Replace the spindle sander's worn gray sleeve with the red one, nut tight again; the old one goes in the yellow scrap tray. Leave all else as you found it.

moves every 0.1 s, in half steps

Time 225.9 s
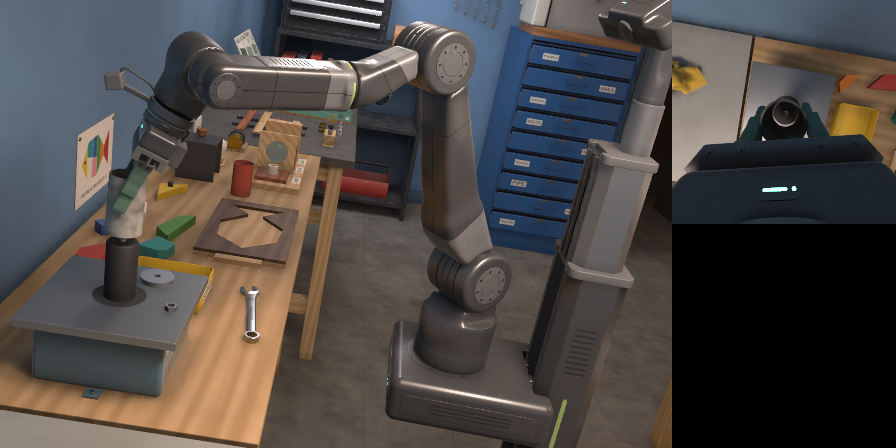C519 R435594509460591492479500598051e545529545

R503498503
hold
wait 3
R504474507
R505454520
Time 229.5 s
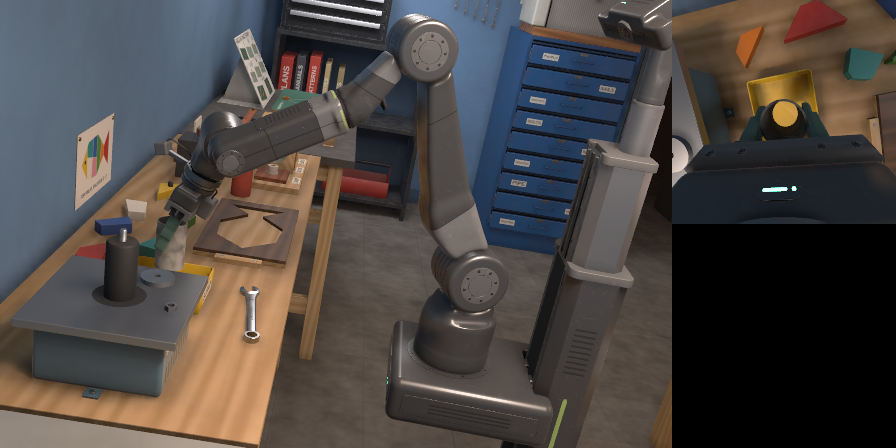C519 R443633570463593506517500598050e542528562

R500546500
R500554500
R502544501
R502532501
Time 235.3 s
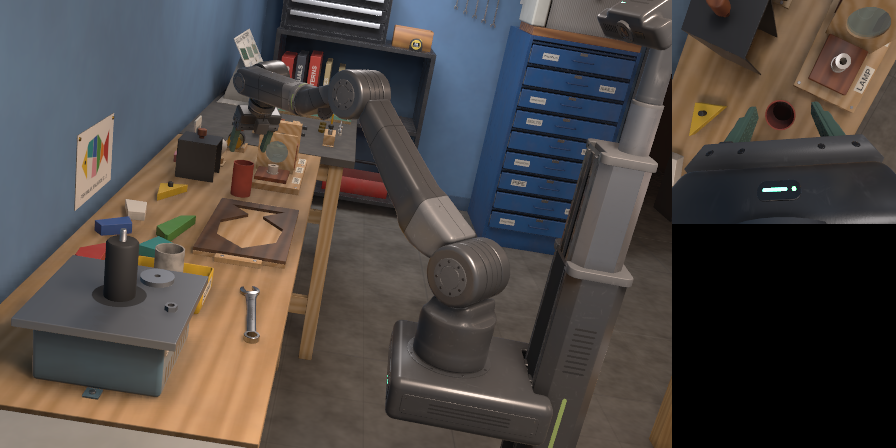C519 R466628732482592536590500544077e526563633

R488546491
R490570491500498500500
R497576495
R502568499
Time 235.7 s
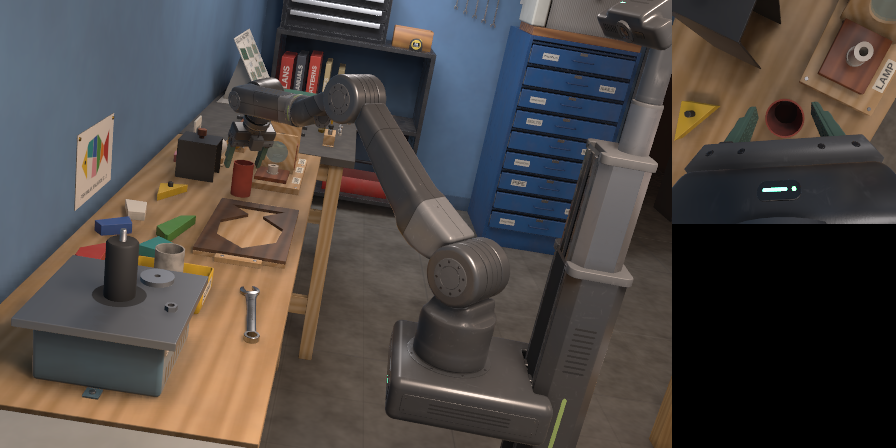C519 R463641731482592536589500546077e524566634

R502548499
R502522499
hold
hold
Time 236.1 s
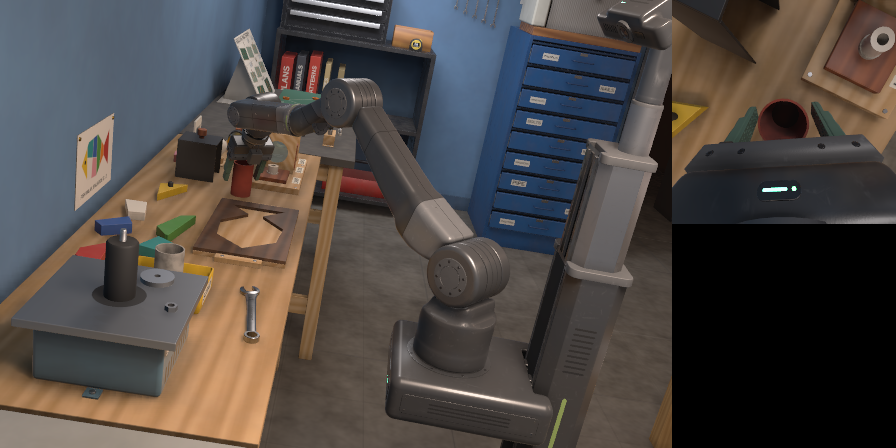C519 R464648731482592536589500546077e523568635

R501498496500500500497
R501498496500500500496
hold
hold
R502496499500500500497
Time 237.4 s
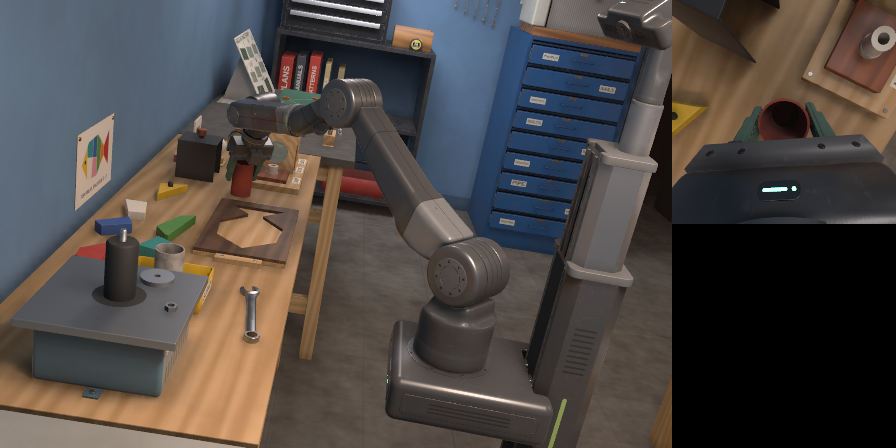C519 R463648731482592535589500546061e523568635

hold
R503496497500500500497
hold
R501498498500500500497
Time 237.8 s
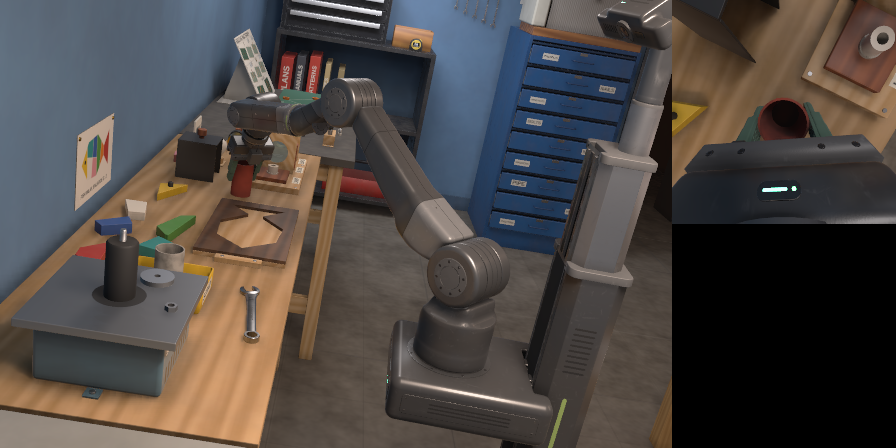C519 R464648731482592536589500546055e523568635

hold
hold
hold
R501470496
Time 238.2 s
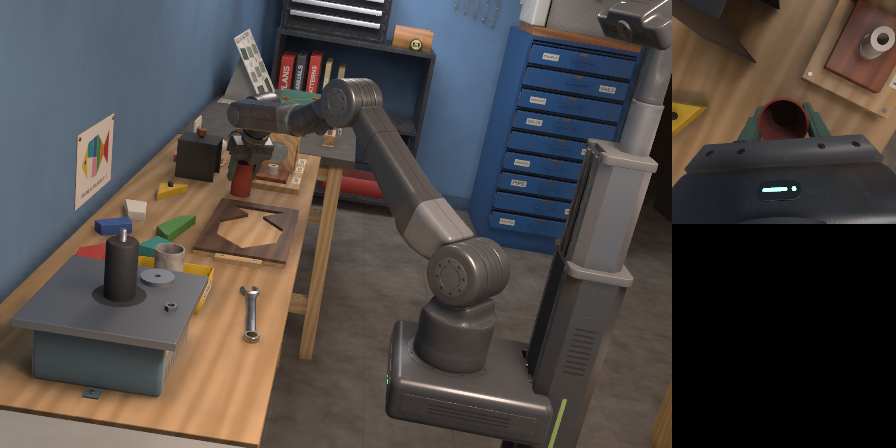C519 R464648731482592536589500546054e523568635

R501442488500498500500
R497420466501494502500
R494420440500490500500
R490434414500484500500
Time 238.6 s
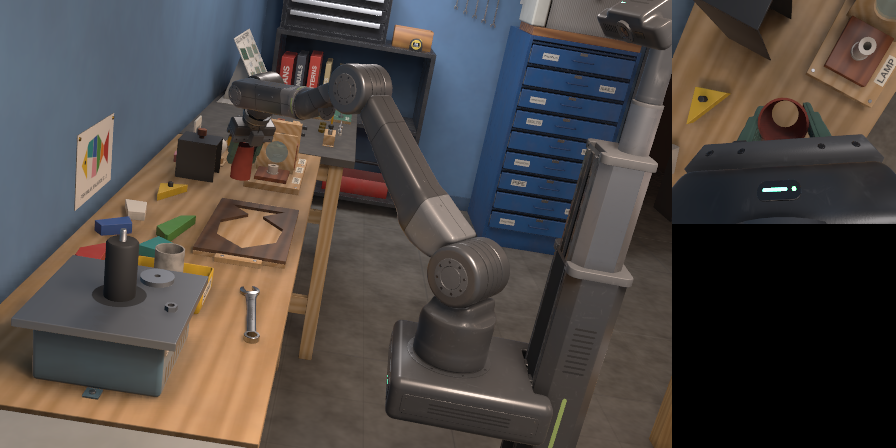C519 R462633722480591535586500550054e525559629

R488456399500482500500
R488470391500480500500
R487474389500480500500
R489474389500480500500
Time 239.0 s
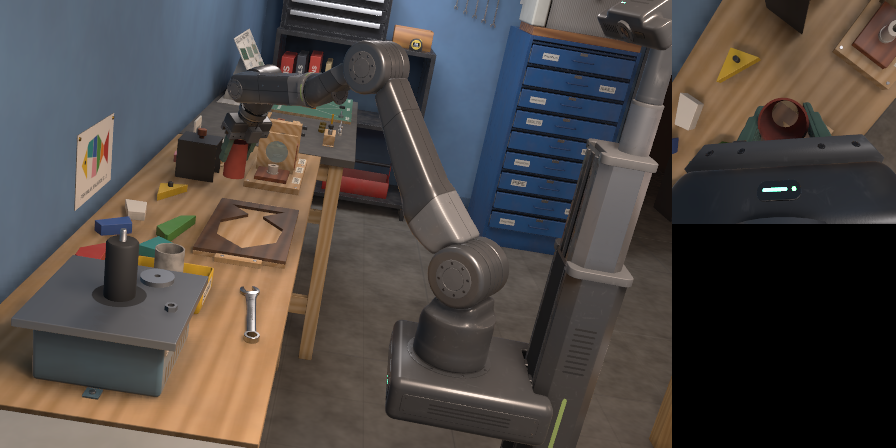C519 R459626699475591532578500562053e530545615

R489474389498480499500
R487474389498480499500
R487476389500480500500
R487476389500480500500
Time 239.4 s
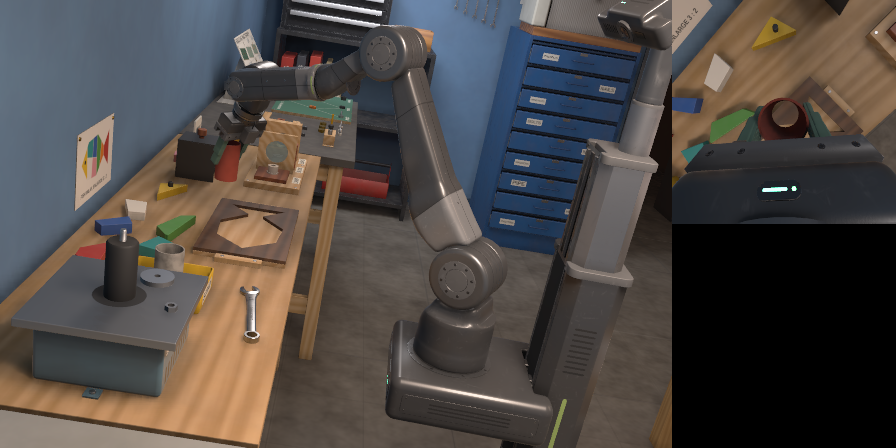C519 R456622676470591528568499573053e536536602

R489474389498480499500
R489474389498480499500
R487476389500480500500
R487476389500480500500
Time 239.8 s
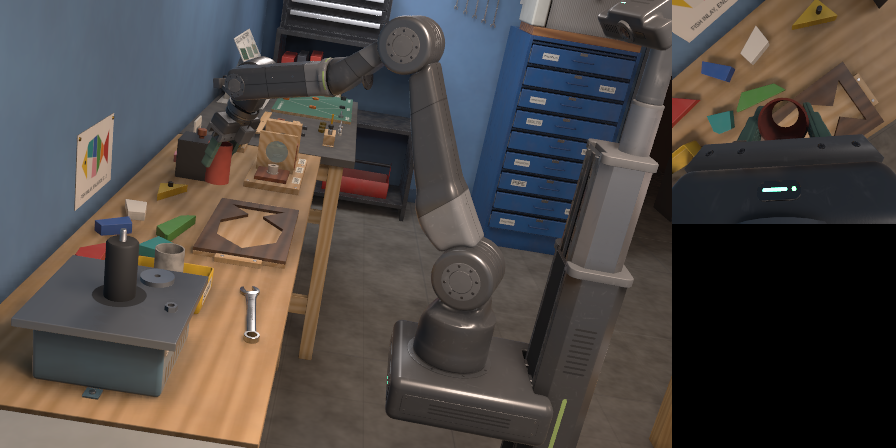C519 R453617656467591524558499581053e542530590

R487476389498480499500
R489474389498480499500
R489474389500480500500
R489474389499480502500
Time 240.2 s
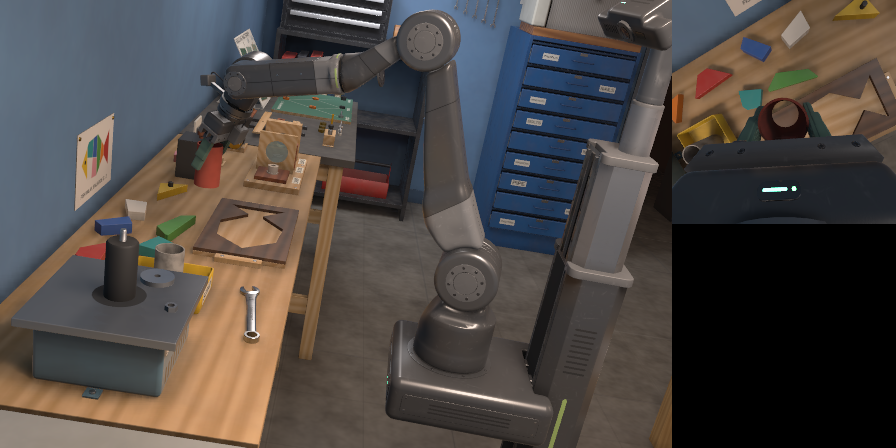C519 R450611629464592518544499590053e548526581

R489476389499480502500
R489476389498480499500
R489476389498480499500
R489474389500480500500
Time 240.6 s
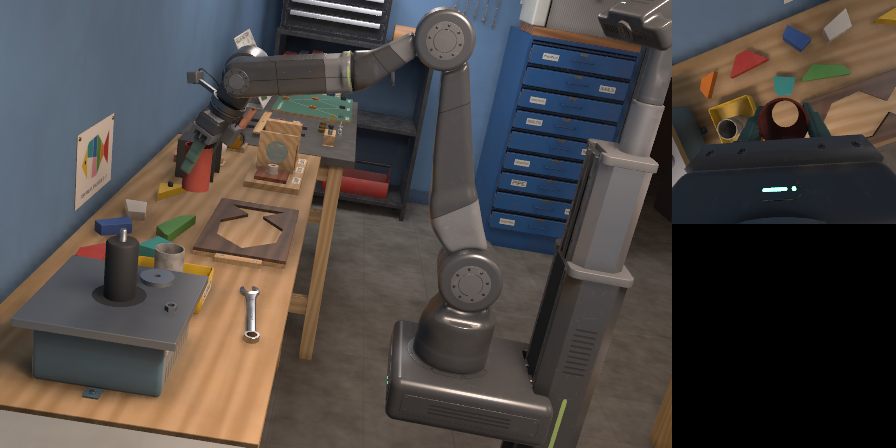C519 R447607606462592513530500595053e553523574

R489476389500480500500
R488476391498480499500
R488476391498480499500
R488474391499480502500
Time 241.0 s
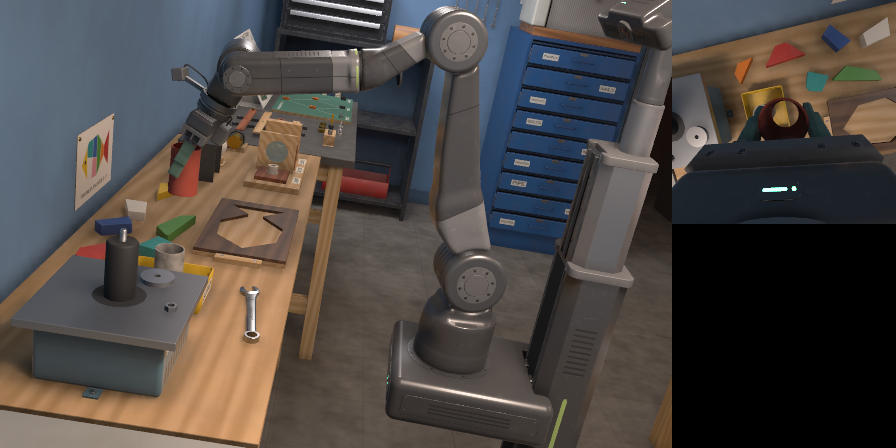C519 R444602585461592508518500598053e555523568

R489476389499478502500
R489476389500478500500
R488476391498480499500
R488476391498480499500
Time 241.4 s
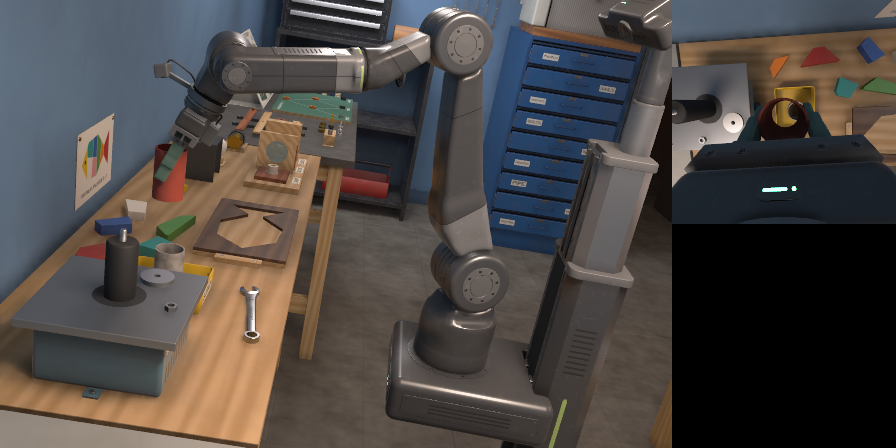C519 R441597562460592502503499600053e555523563

R490476392498480499500
R490476392500480500500
R490476392500480500500
R490478392499482502500
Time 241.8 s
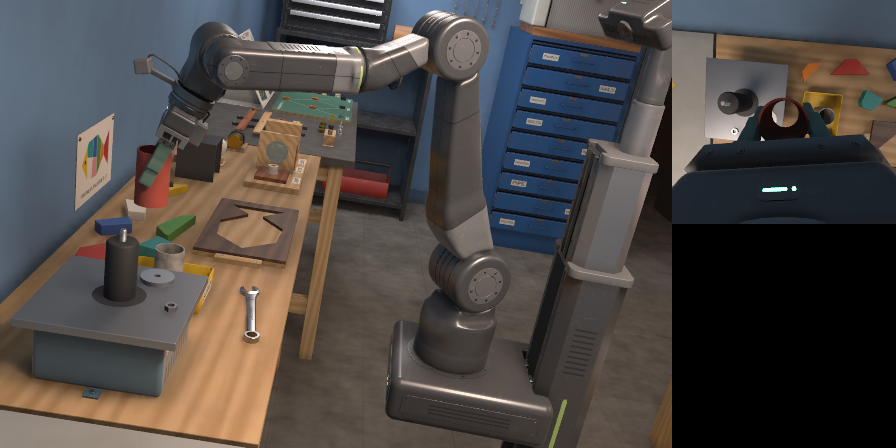C519 R438592535460592495486499599053e552524557

R489480395498484501500
R490488402498488499500
R491498411498492499500
R494508422
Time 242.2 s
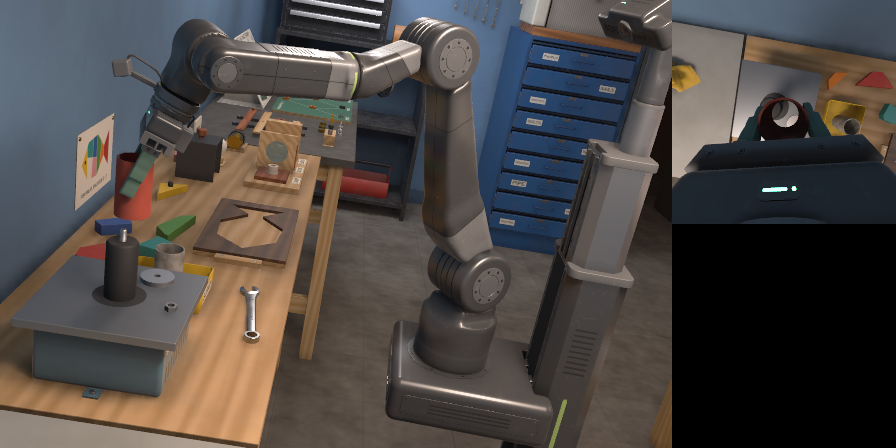C519 R436590517461592492479500598053e547527549

R497516437
R497524464
R499528489
R501518502
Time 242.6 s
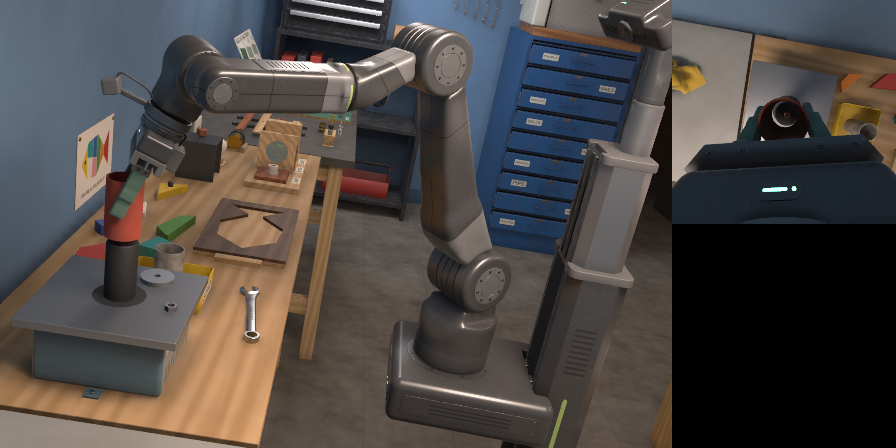C519 R435596508461592491479500598054e544529545

hold
R503500503
hold
hold
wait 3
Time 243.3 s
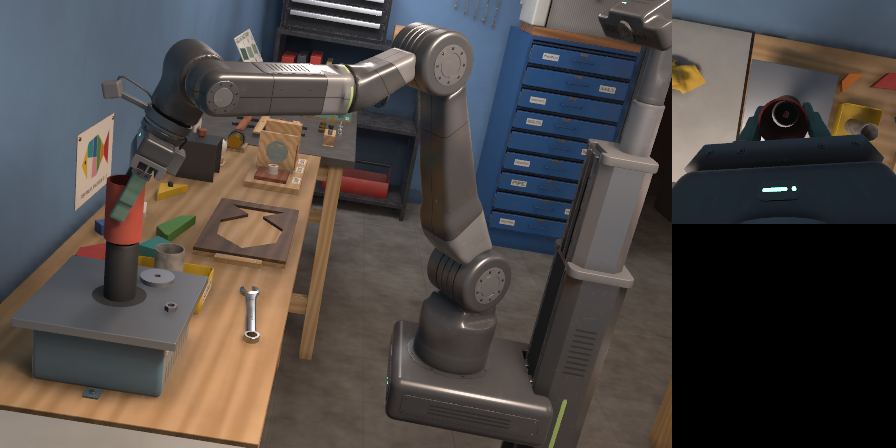C519 R435597508461592491479500598053e544529545

R503498505
hold
hold
hold
R503506503
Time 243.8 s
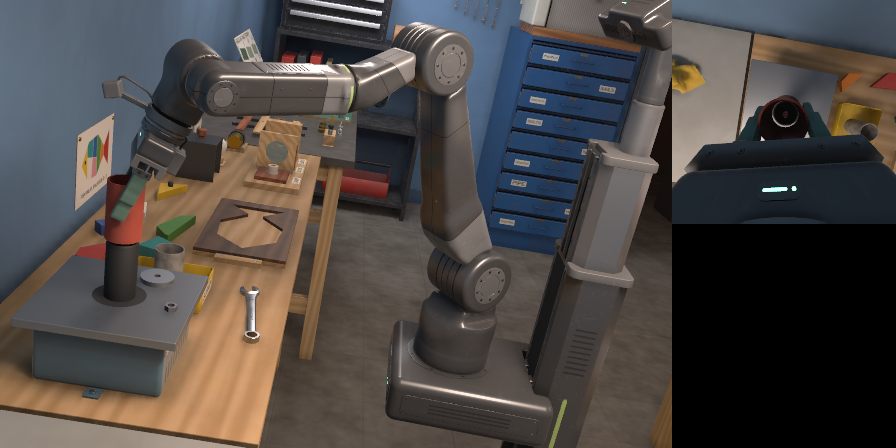C519 R435597509461592491479500598053e544529545

R503518505
R501530504
R501542502
R501558502
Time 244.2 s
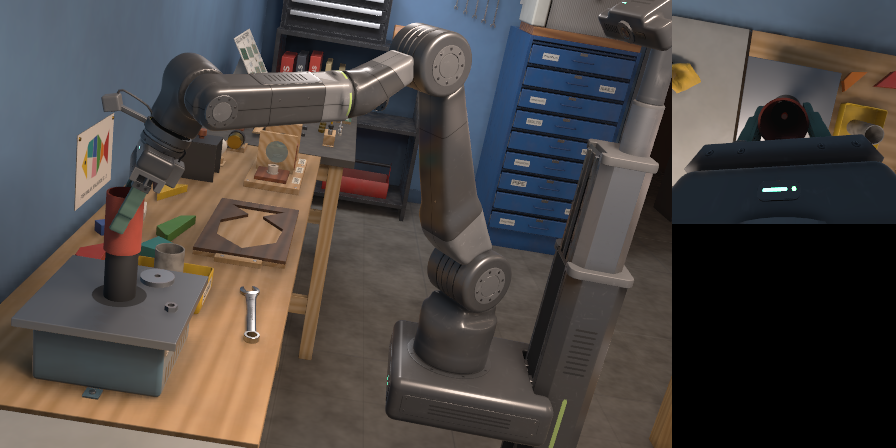C519 R435601509461592491479500598054e543530545

R503572503
R503568503
R501554502
R501540502
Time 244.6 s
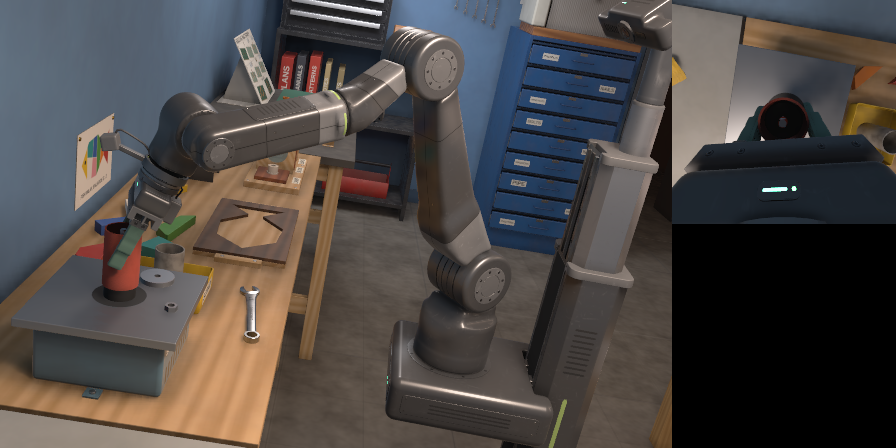C519 R435616509461592491479500598054e540532543

R503528503502500501523
R503512503
R501502502500500500500
hold
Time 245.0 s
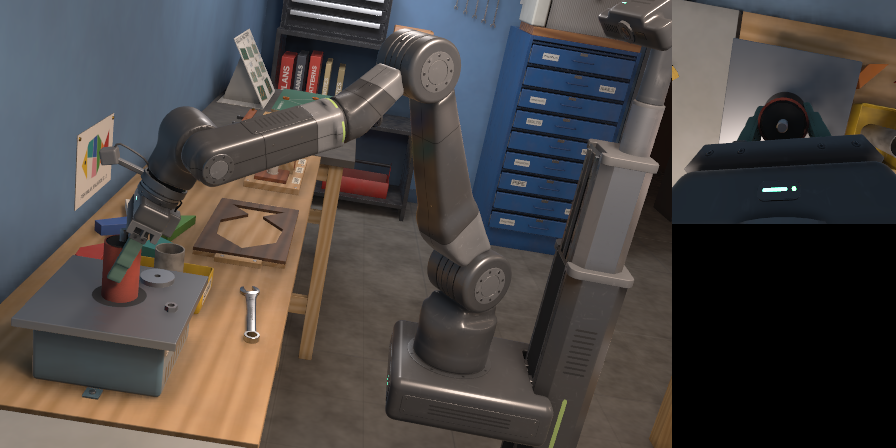C519 R435621509461592492479500598054e539532542

hold
hold
hold
hold
R523494506
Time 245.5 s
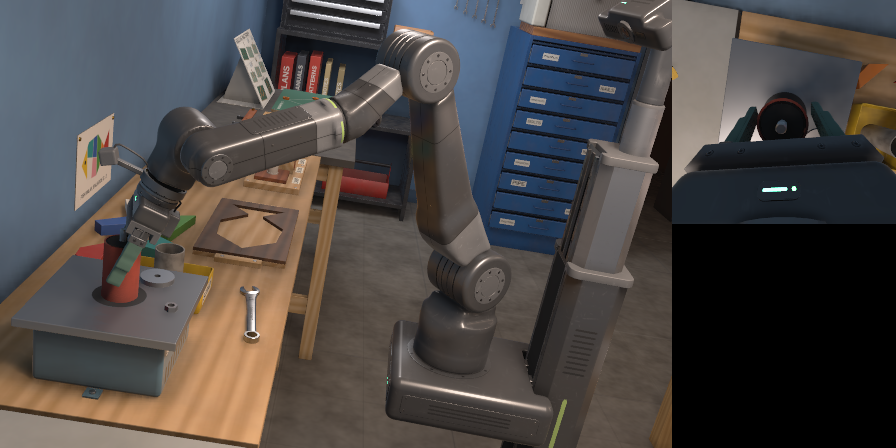C519 R435621509461592492479500598077e539533542

R546490513500500500496
R567484520
R570484532499502502500
R546492552499508502500
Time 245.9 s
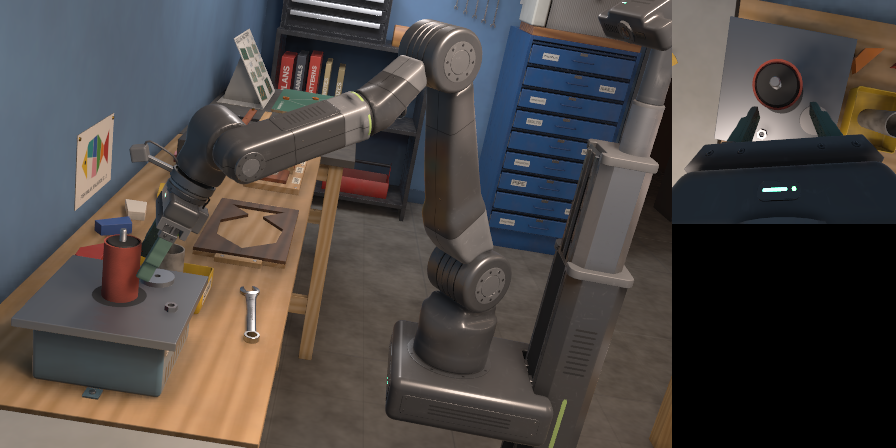C519 R447619513460591492479500598073e549527547

R516502569499512504500
R497506563499510504500
R493504548499508502500
R495500526
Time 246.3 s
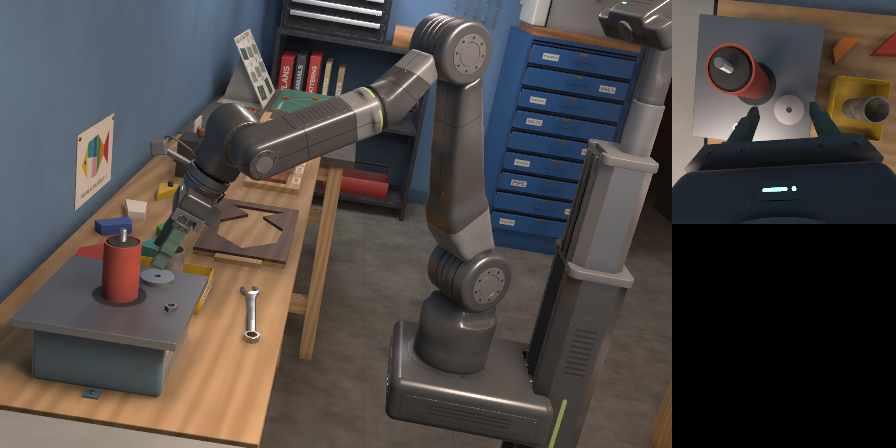C519 R448619525458590494486500599073e552525552

hold
hold
hold
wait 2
R500500500
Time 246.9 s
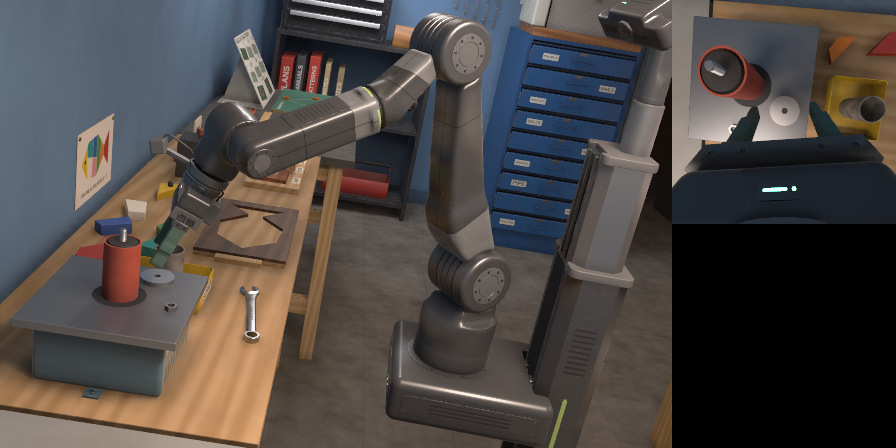C519 R448619526458590495487500599073e552525552

hold
hold
hold
R502516501
R502532501
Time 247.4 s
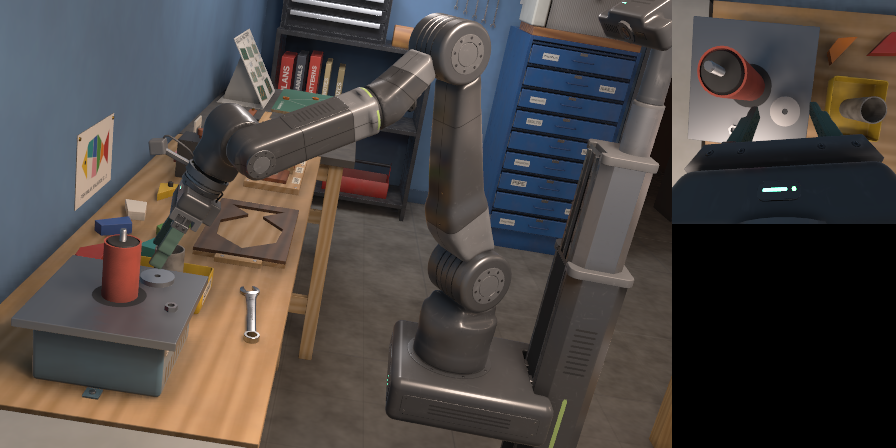C519 R447621526458590495487500599073e551525552

R502538501
R502530501
R502524501
R503520503
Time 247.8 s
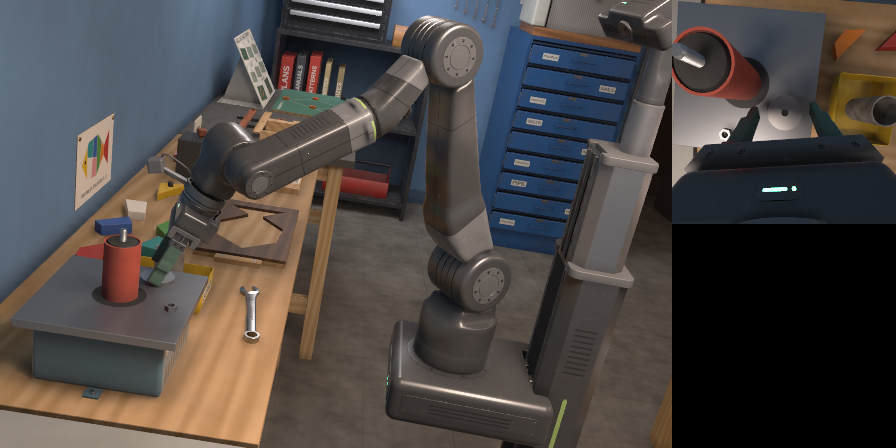C519 R447627526458590495487500599073e548527550

R501514502
hold
hold
R502498501500500500469
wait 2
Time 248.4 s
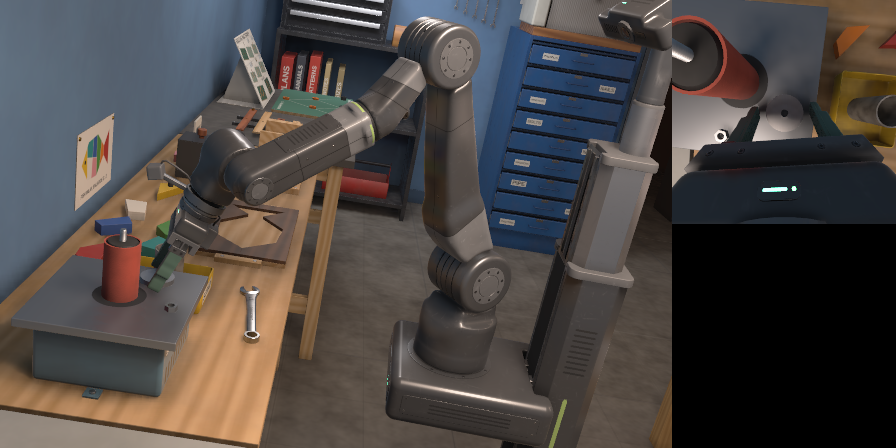C519 R447630526458591495487500599073e547527550

hold
hold
hold
hold
hold
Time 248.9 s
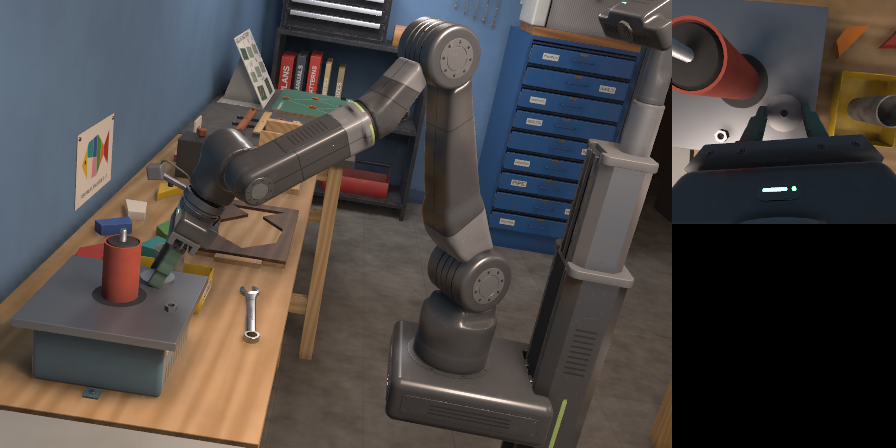C519 R447630526458591495487500599049e547527550

R501470502499500502490
R501438502
R504410501
R502396501
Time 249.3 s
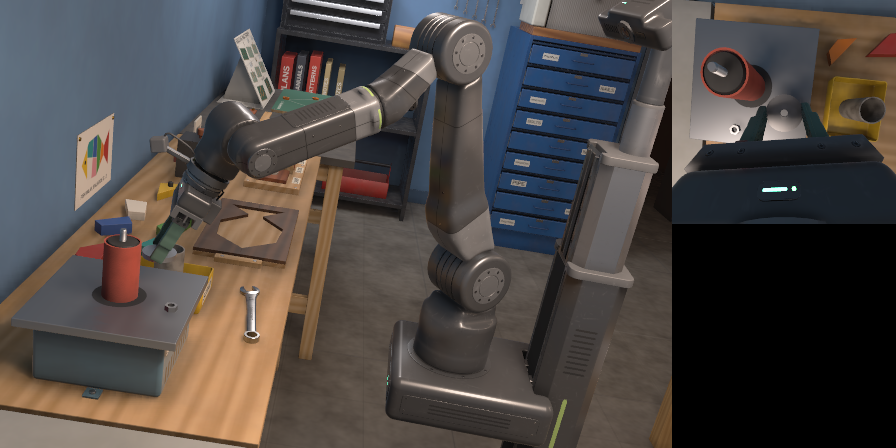C519 R448616526457590494487500599049e552525552

R499392496
R493400488
R479430463500496500500
R462466440500490500500
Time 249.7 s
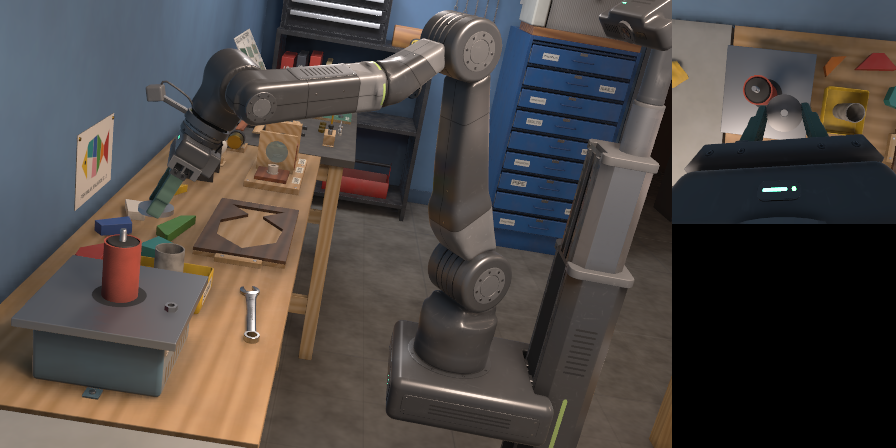C519 R445599522457590494486500599049e556524553

R454494432500490500500
R457504436500492500500
R474512460500494500500
R490520483
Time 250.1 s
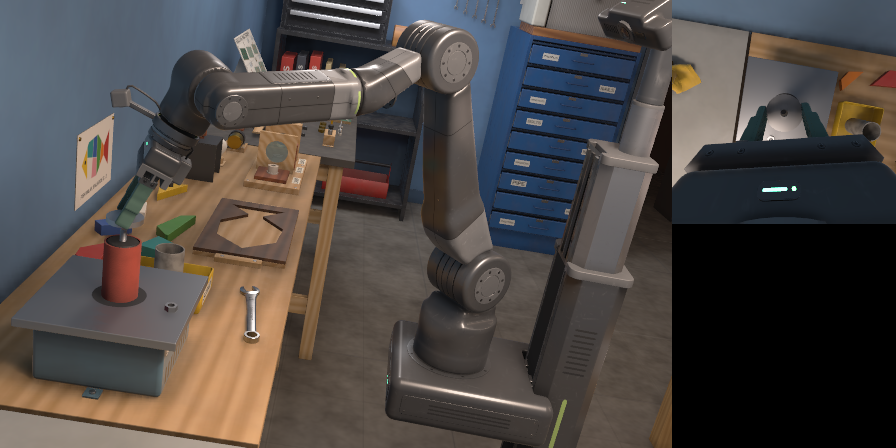C519 R436600509458591492480499598049e546528546

R501514498
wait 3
R502498501
hold
R501500502
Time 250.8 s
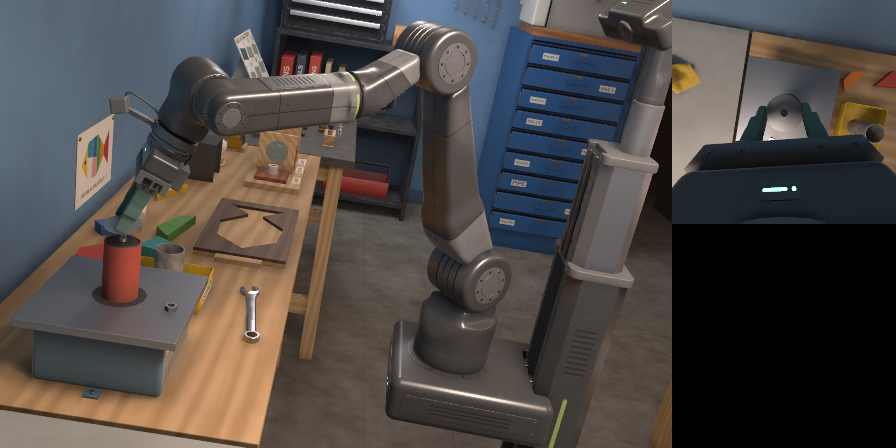C519 R436602509458590492479500598049e546529545

R503502503
R503504503
R503506503
hold
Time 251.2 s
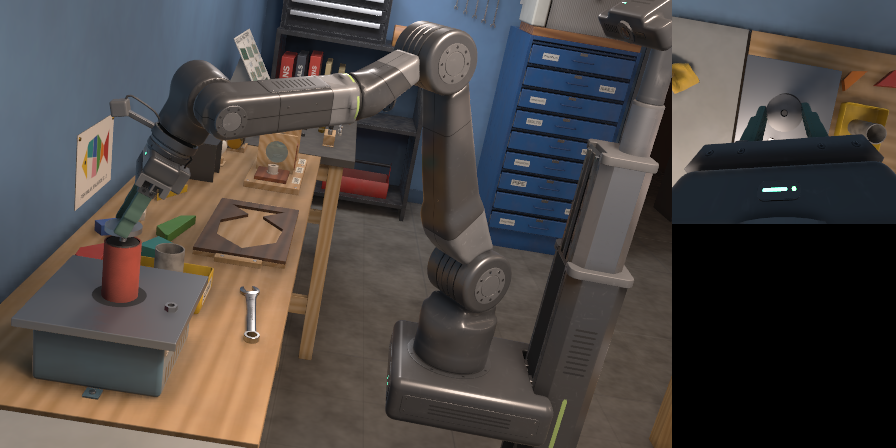C519 R437603509458590492479500598049e545529545

R501502502
hold
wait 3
R503496503
hold
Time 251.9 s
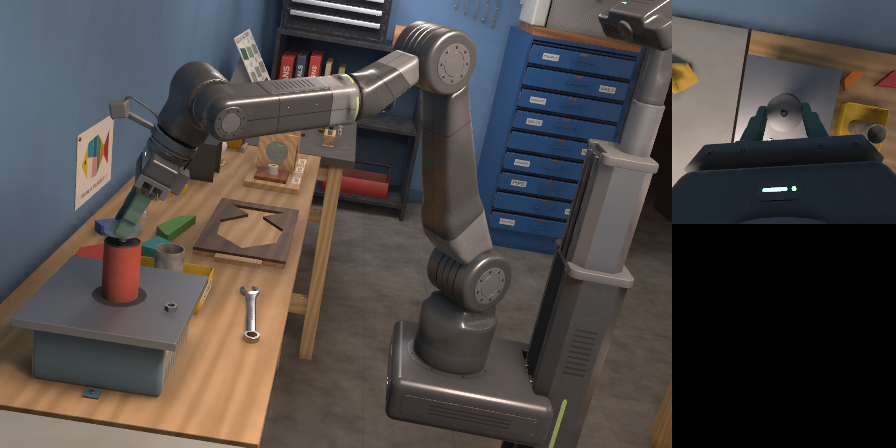C519 R436603509458590492479500598049e545529545

hold
hold
R504506501
R504514501
R501516502
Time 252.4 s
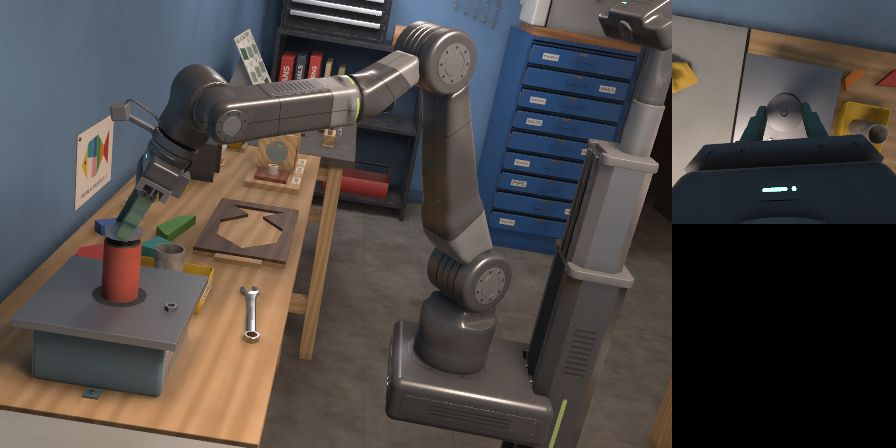C519 R437605509458590492479500598049e545529545

R501514502500500500521
R501508502
hold
hold
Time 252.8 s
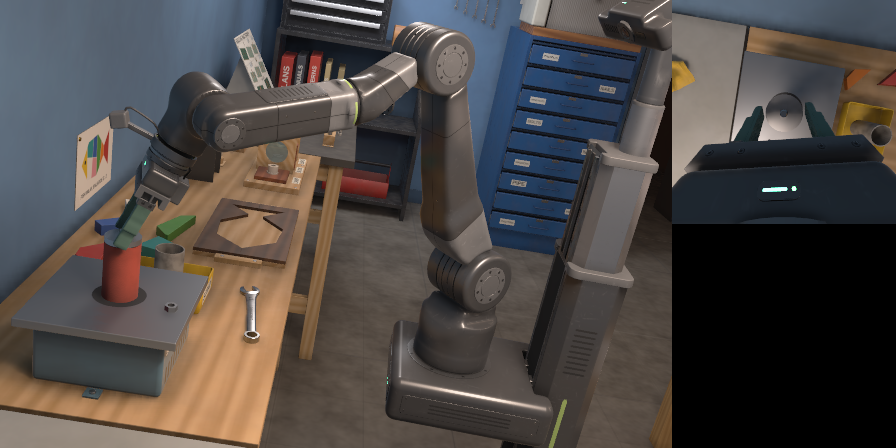C519 R437607509458590492479500598069e545529545

hold
hold
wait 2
R506474502
R511450499501498496460
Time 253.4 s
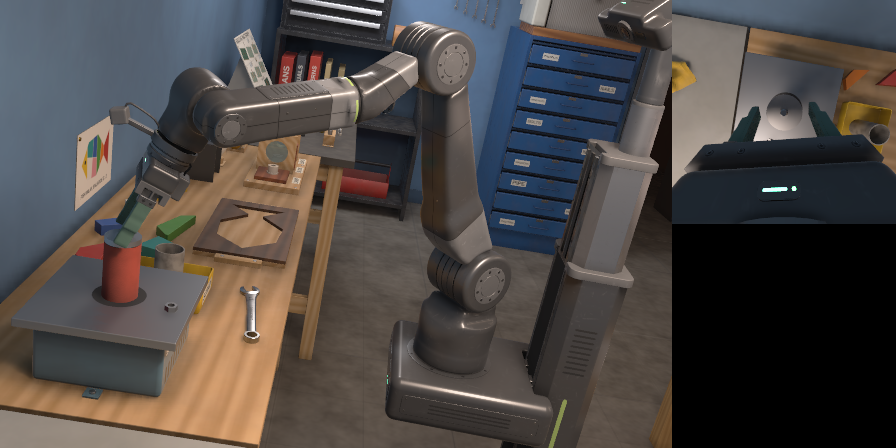C519 R437604509459591492479499598070e545529545

R533456492504496485500
R554480486506494471500
R565496482508494463500
R567502483511494461500
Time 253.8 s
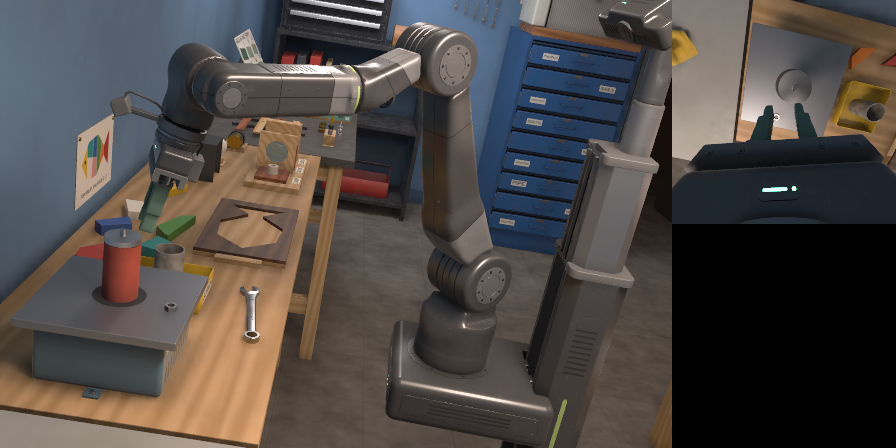C519 R448600506479598495475500597030e545529544

R567516483510494463500
R562534486509494465500
R541562493506496477500
R521584498501498488500
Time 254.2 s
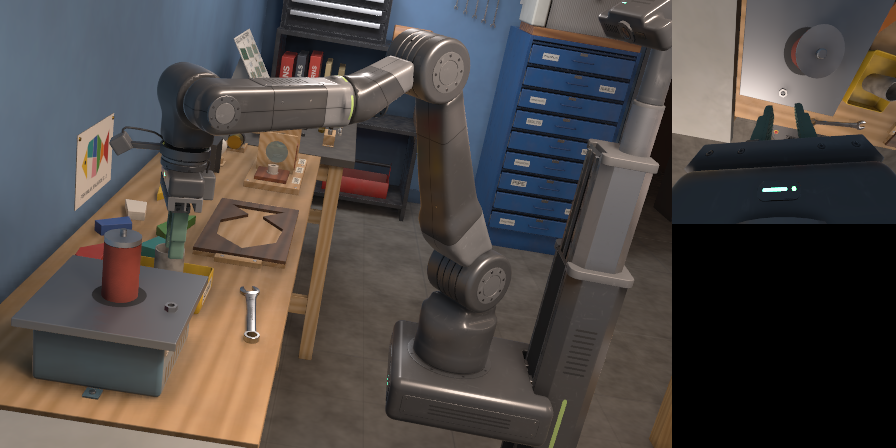C519 R458610503499600500472499596030e542532540

R508580500
R504560501
R501532502
hold
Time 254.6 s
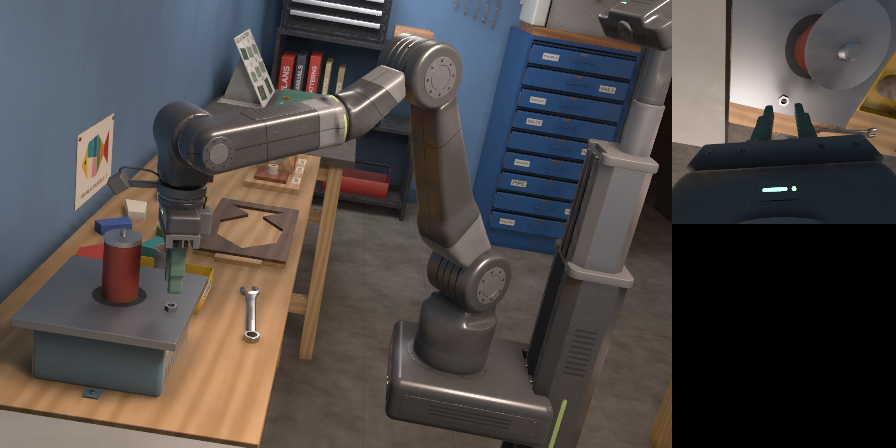C519 R458621503500600500472500596030e539534538

hold
hold
R502514501
R502530501500502500500
R502534501
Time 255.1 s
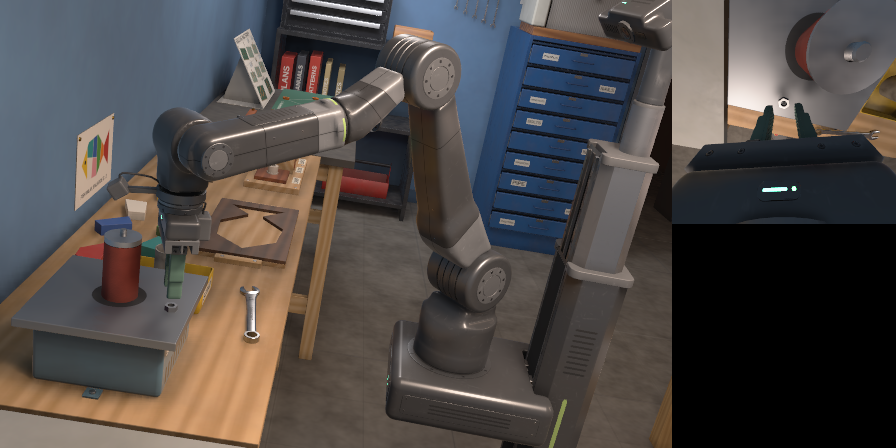C519 R458624503500600500472500596030e538534538

R501528502
R501522502
R501520502
hold
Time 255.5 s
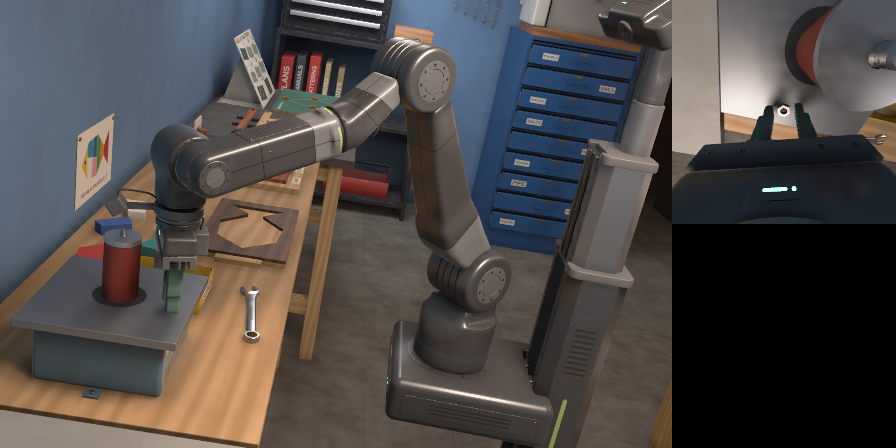C519 R458629503500600500472500596030e537535537

R502502501
hold
R502498501499500502478
hold
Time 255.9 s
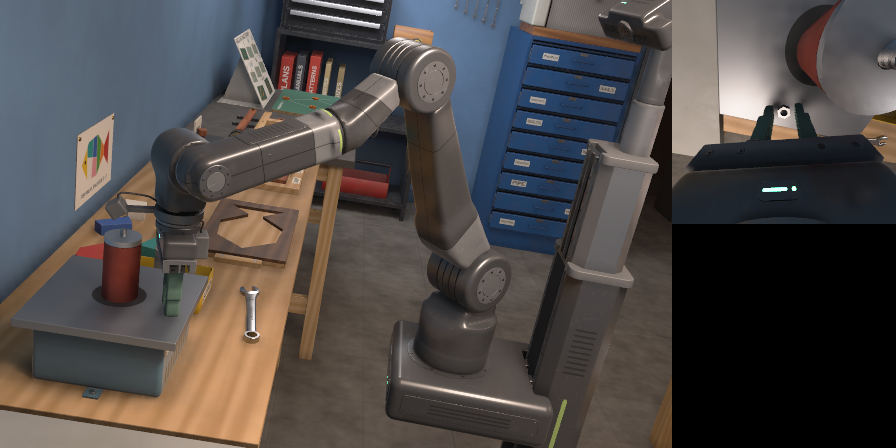C519 R458630503500600500472500596030e537535536

hold
hold
hold
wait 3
R501468502
